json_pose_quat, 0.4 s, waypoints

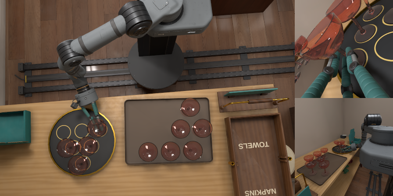R 521 -350 894, 90 28 -32, 30 -95 0, 16. Base. Camera 617 -128 2253, -17 2 -99, 8 100 1
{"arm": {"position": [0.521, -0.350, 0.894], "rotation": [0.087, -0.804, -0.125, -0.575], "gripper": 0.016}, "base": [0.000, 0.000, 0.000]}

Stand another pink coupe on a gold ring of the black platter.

{"arm": {"rotation": [0.086, -0.806, -0.124, -0.573], "gripper": 0.027}}
